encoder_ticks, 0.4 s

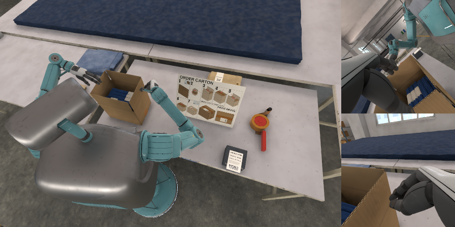R joints 29 27 -32 122 25 -67 80, 499 -68 1026, 19 72 -67, 97 -25 0, 0, tips 15 41 124, 21 51 125, 4 50 124. L joints 68 41 -39 64 120 -104 -77, 488 240 1102, -11 -41 -91, 23 88 -42, 96, tips 15 12 123, 22 -105 124, 4 -106 125. Torso joints 358. Base. Camera -138 -359 1850, 48 13 -87, 7 -99 -11
2374,2359,1684,3439,2327,1285,2953,0,15,41,124,21,51,125,4,50,124,2819,2510,1607,2772,3418,870,1167,96,15,12,123,22,-105,124,4,-106,125,358,0,0,2048

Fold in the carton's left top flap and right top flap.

2416,2232,1611,3338,2222,1284,2968,0,15,44,123,21,49,124,4,49,124,2761,2505,1584,2847,3397,947,1170,96,15,12,123,22,-106,124,4,-106,125,358,0,0,2048
